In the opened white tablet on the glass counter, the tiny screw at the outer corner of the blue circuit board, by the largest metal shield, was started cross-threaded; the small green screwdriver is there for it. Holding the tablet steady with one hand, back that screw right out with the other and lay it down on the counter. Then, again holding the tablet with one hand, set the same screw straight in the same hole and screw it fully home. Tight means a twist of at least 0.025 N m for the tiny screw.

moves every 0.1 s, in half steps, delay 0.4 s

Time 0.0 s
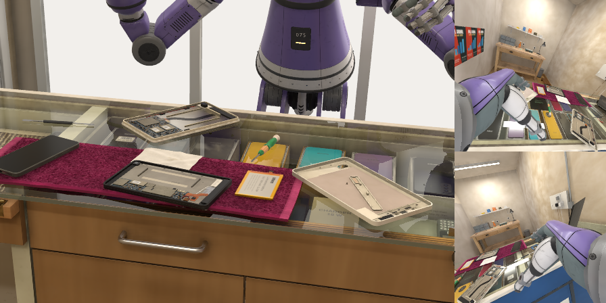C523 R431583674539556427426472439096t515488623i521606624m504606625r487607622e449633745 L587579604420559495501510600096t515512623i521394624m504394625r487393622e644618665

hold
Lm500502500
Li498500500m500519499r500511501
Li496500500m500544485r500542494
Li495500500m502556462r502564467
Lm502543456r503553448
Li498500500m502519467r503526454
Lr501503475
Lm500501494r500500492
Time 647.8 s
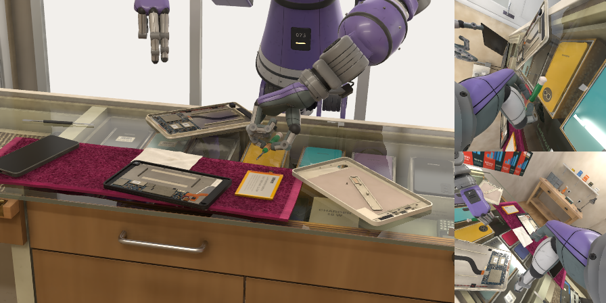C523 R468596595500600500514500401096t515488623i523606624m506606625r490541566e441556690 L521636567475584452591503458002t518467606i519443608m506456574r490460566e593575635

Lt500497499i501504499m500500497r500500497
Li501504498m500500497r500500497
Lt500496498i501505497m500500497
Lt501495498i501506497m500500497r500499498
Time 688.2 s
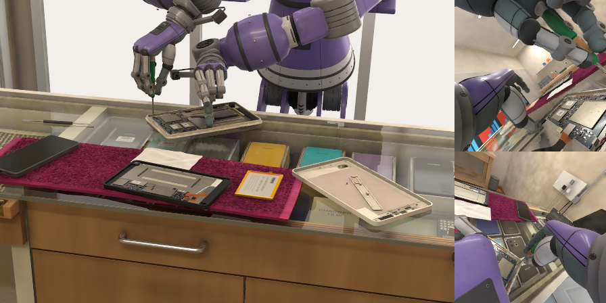C523 R464620607492599491416489447003t514537625i524555625m506554625r490543556e441571684 L493625587510564424505576565046t514494622i515410624m507456574r490460566e560588645

Rt501497499i500504500r500499505
Ri500502500m500503500r500499506 Lt499501500
Rt501500500r500499506
R500504500502494500500r500499505
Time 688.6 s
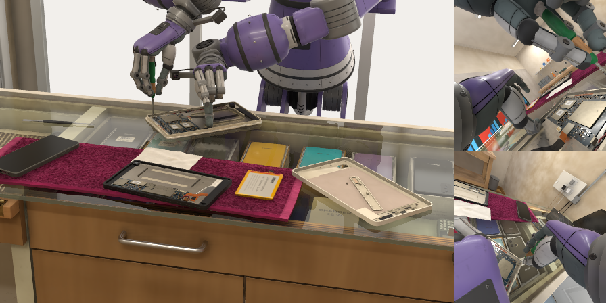C523 R464620607492599491416488447008t514535625i524558625m506557625r490543556e441571684 L492625587510564424505576565045t514494621i515410624m507456574r490460566e560588645

R500504500502460500500i499500500r500499504
R498504502502422500500 Lt499500500
R494504504500404500500e447506587
R496504502500400500500 Lt500501500
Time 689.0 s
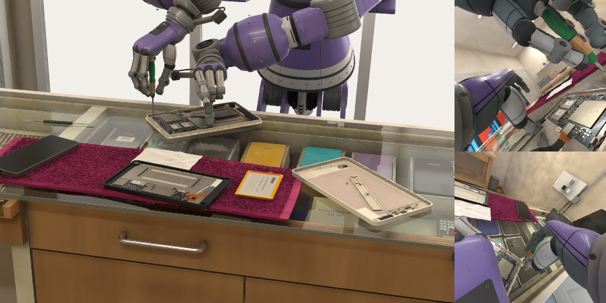C523 R464620607492599491416488446014t515532624i524561625m506561625r490541563e441571684 L492625587510564424505576565046t513494621i515410624m507456574r490460566e560588645

R498504502500404500500 Lt501502502
R496504500500408498500 Lt502502502
R494504500500416498500 Lt502502502
R494504498500422500500 Lt501503501
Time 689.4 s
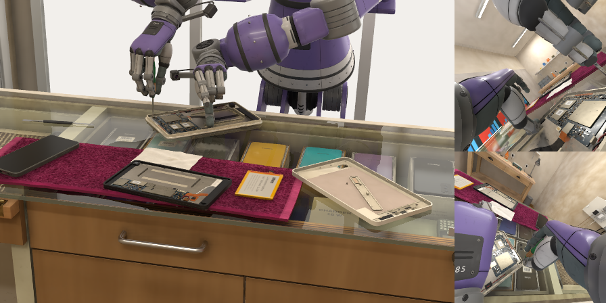C523 R464620607497599489455489411013t515533624i523561625m506561625r490540566e434572695 L492625587510564424505576565045t512493621i515410624m507456574r490460566e560588645

R496504496500422500500 Lt503504500
R498504496500418500500
R498502496500414498500 Lt503505500
R498504496500408498500
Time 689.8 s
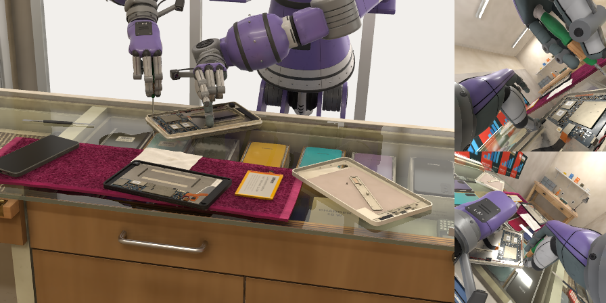C523 R464620607505599490517489402013t515533624i523561625m506561625r490540566e430574705 L492625588510564424505576565045t513493623i515410624m507456574r490460566e560588645

R500504496500402498500 Lt502506500
R502502498500422498500 Lt502506499
R502502498500462498500
Lt502507499
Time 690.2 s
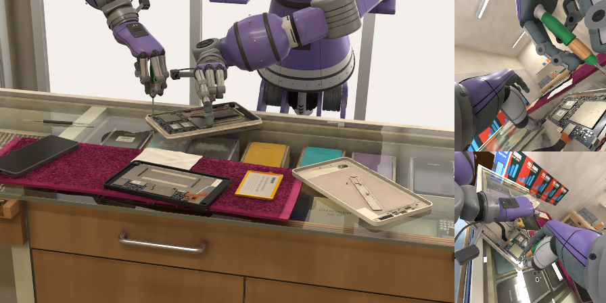C523 R464620607510599495568489428013t515533624i523561625m506561625r490540566e432577700 L493625587510564424505576565045t514493623i515410624m507456574r490460566e560588645

Rt500501500
Rt500505500i500495500m500495500
Lt501505500
Rt500505500i500495500m500495500 Lt501504500
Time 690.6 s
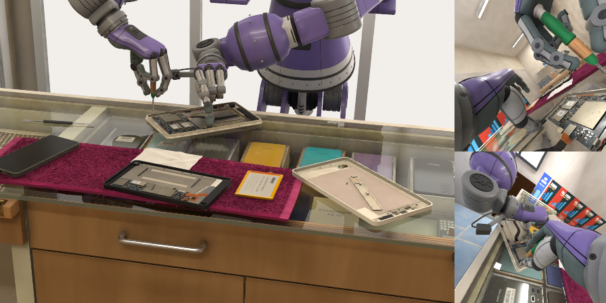C523 R464620607512599499592488463013t515533624i523561625m506561625r490540566e440580686 L493625587510564424505576565046t514494623i515410624m507456574r490460566e560588645

Rt500500499i500495500m500495500
Ri500495500m500495500 Lt500503499
Rt500503499i500499499m500499499 Lt500503499
Rt501509499i499499499m500499499
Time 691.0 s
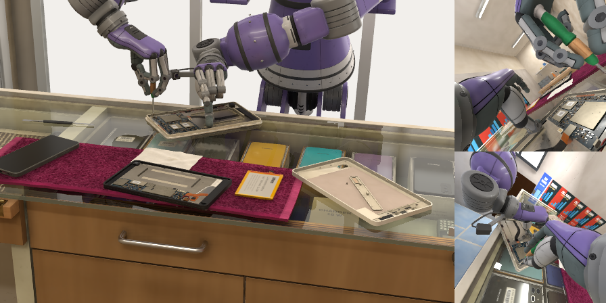C523 R464620607512599499592488463007t515535625i523557625m506557625r490540566e440580685 L493625587510564424505576565046t514495623i515410624m507456574r490460566e560588645

Rt501513497i499498498m500498498r500500497 Lt500502500
R498502500500524500500i499496499
R500504502500564502500m500497498r500500497 Lt499501500
R500504504500586500500t501510497r500500497 Lt498501500
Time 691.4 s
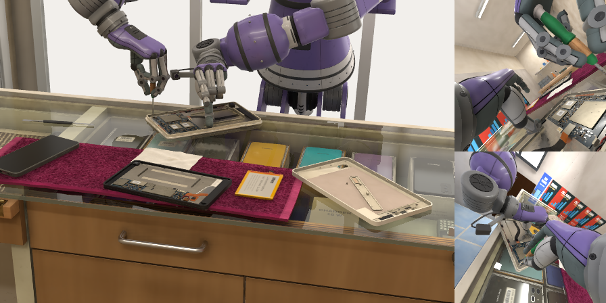C523 R464620607512599499592488463005t515535624i524555626m506554625r490540566e440580685 L493625587510564424505576565046t514494622i515410624m507456574r490460566e560588645

R500502504498590498500t501509497i499495498m500496498e459482579 Lt498500500
R500504502498586498500r500500497
R502504502498582500500
R502504502500578500500r500501497
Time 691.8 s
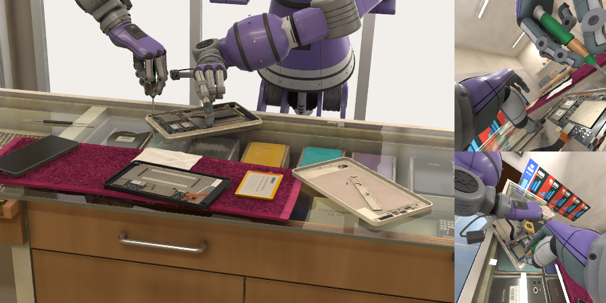C523 R464620607510599496577490438002t515538624i524555626m506554625r490540562e436580692 L492625587510564424505576565045t514493622i515410624m507456574r490460566e560588645

R502504502500580500500
R502504500500584500500
R502504500498590500500r500501498 Lt500500499
R502504500498596500500 Lt502501500
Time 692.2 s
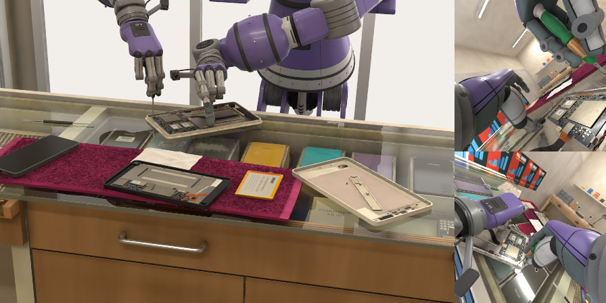C523 R464620607506599491528489405002t515538624i524555625m507555625r490540559e430576704 L493625587510564424505576565044t512493622i515410624m507456574r490460566e560588645

R502502498500600500500 Lt503502501
R502502498502602500500e553492409 Lt503503502
R502502498502588502500t502505499i499497499m499497499r500501500 Lt501503502
R502502500500550504500t500501500i500499500m500499500r500500501 Lt502504501
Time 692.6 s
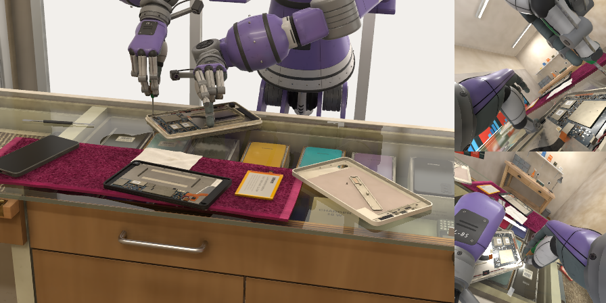C523 R464620607500599488467489406002t515538624i524555625m507555625r490542557e431574702 L492625587510564424505576565044t512493622i515410624m507456574r490460566e560588645

Rt500499500i500501500m500501500r500500501
Rt500499500i500502500m501502500r500499500 Lt502505500
R498504500502500500500t500498500i500503500m500502500
Rt500498500i500503500m500503500 Lt502506499
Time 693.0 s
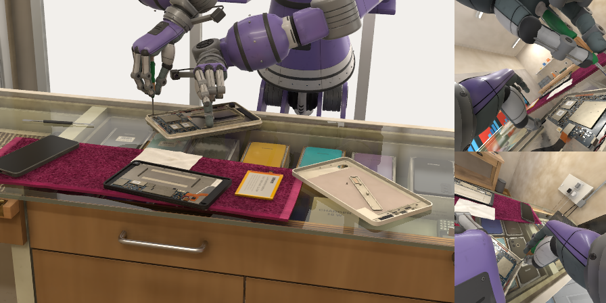C523 R464620607493599490418489444003t514537625i524555625m506555625r490543556e440574686 L493625587510564424505576565044t514493624i515410624m507456574r490460566e560588645

Rt501497500i500503500m500504500 Lt502507499
R500502500i500503500r500500502
Rm500502500r500499505
Rr500498506 Lt500507499
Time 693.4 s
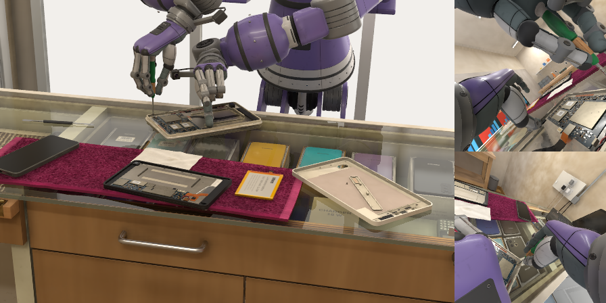C523 R464620607492599490416488447008t514535625i524558626m507557625r490542556e441574684 L493625587510564424505576565045t514493624i515410624m507456574r490460566e560588645

R498504500502484500500r500499506
R498504500502448500500r500500505 Lt501507499
R496504502502414500500e451504575 Lt502507500
R494504502500400500500r500500502
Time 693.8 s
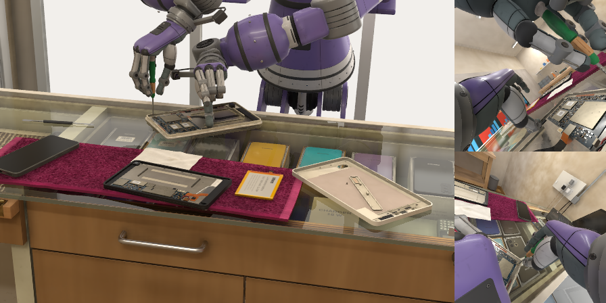C523 R464620607492599491416488447013t515533625i524561626m507560625r490541559e441574684 L493625587510564424505576565046t514494623i515410624m507456574r490460566e560588645

R496504502500400500500 Lt503506500
R496504500500402500500e473506560 Lt502506499
R496504500500410498500
R494504500500416498500 Lt501505499
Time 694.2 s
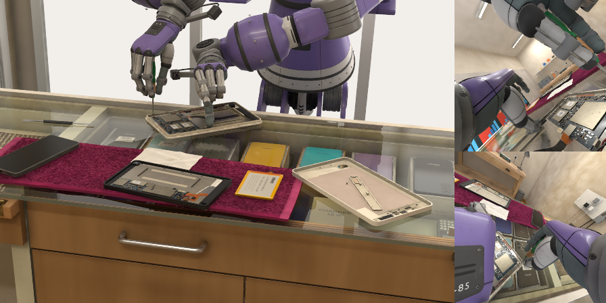C523 R464620607496599489445489417014t515533625i524561626m507561625r490540565e436574692 L493625587510564424505576565046t514494623i515410624m507456574r490460566e560588645

R494504498500420498500 Lt500503499
R496504496500420500500 Lt500502499
R498502496500416500500 Lt500501499
R498502496500414498500
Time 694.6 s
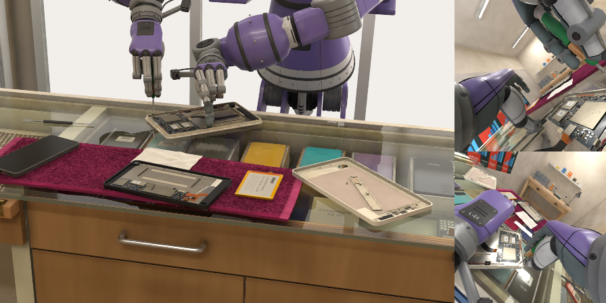C523 R464620607504599490508489401014t515533625i524561626m507561625r490540566e430575704 L493625587510564424505576565047t515495622i515410624m507456574r490460566e560588644

R498504496500408498500 Lt499500500
R500504498500408498500 Lt499499500
R502502498500436498500
R504502500500472500500 Lt498499500
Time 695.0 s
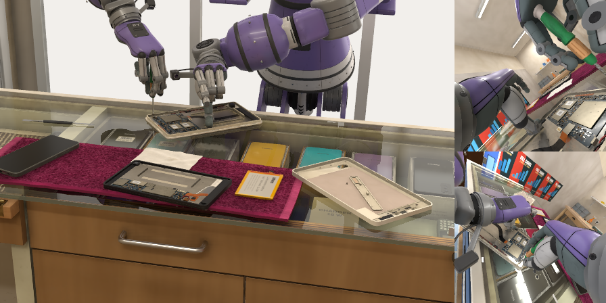C523 R464620607509599494562490422014t515533625i524561626m507561625r490540566e431578701 L492625587510564424505576565046t514494621i515410624m507456574r490460566e560588645

R500502502 Lt500501501
Rt500504500i500496500m500497500 Lt501502502
Rt500506500i500494500m500495500 Lt502503502
Rt500506500i500494500m500495500
